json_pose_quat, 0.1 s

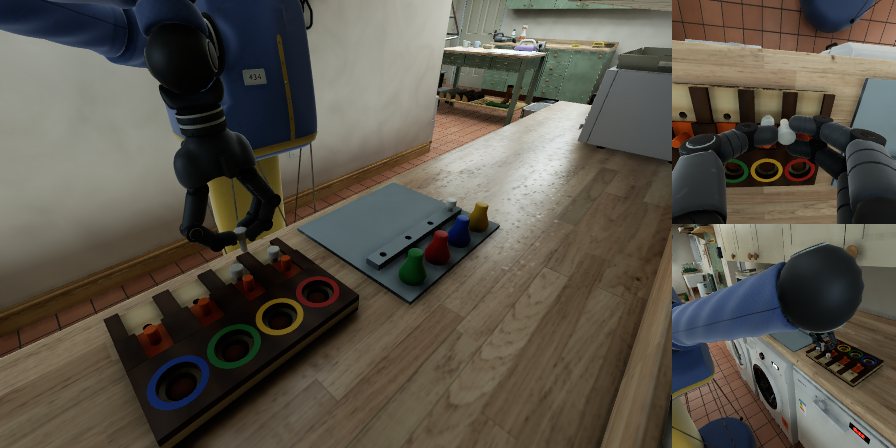R 662 -384 1002, 8 9 -99, -6 100 8, 9, tips 0 -17 158, 15 15 160, -15 14 160. Camera 1089 -552 1310, -63 55 -54, 65 76 1
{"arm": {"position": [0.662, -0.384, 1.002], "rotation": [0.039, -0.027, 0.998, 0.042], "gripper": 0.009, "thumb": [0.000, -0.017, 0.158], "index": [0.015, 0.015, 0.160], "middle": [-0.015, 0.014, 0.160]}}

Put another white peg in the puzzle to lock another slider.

{"arm": {"position": [0.673, -0.438, 0.998], "rotation": [0.039, -0.026, 0.998, 0.037], "gripper": 0.000, "thumb": [0.000, -0.012, 0.156], "index": [0.015, 0.011, 0.158], "middle": [-0.015, 0.010, 0.158]}}
